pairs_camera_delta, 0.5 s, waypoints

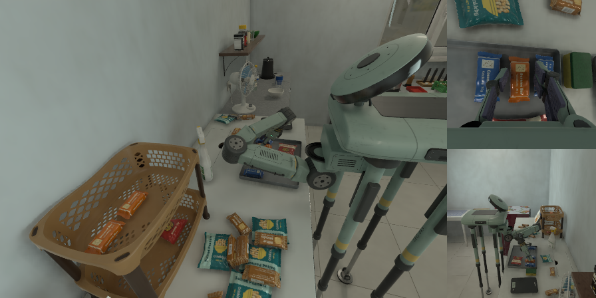R 234 -41 1224, -34 51 79, 32 -73 60, 49. Base. Camera 1627, -7 -82 -56

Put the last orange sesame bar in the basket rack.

position x=-1 y=+15 z=+12 rotation rx=+0.2 ry=+0.4 rz=-0.3 | base forward=+0 left=+0 turn_left=+0.0
